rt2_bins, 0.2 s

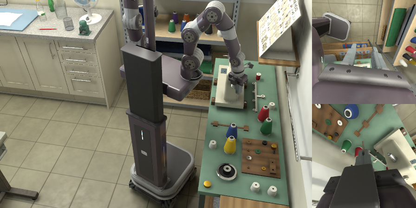R 141 -445 276, 10 -13 -99, 26 96 -10, 4. L 295 250 425, 14 4 -99, 97 21 14, 44. Base. Camera -1203 -873 1418, 59 45 -67, 57 -82 -4

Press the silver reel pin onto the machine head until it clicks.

0 144 147 141 129 127 157 255 128 128 128 128 128 128 136 128 128 128
